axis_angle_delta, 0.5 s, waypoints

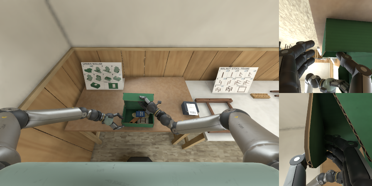R 559 -11 1033, 72 69 0, -1 1 -100, 1, tips 0 -13 145, 23 6 146, 0 5 146, -23 4 146. L 437 146 875, 3 -77 -63, 100 0 4, 49, tips 0 34 145, 23 -33 146, 0 -33 146, -23 -33 147. Base. Head 0 52. Camera 126 0 1649, 62 0 -78, 0 -100 0

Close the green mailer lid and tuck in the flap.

right position: -0.8 0.4 2.0; rotation: 0.01 1.00 -0.02 20.6; gripper: 1.9; thumb: 0.0 -0.9 -0.1; index: 0.0 1.2 0.0; middle: 0.0 1.2 0.0; ring: 0.0 1.2 0.0
left position: -0.2 0.3 -1.2; rotation: 0.36 0.92 0.14 2.6; gripper: 5.7; thumb: 0.0 0.7 0.1; index: 0.0 0.1 0.0; middle: 0.0 0.0 0.0; ring: 0.0 0.0 0.0
base: 0.0 0.0 0.0
head: 0.0 -0.1
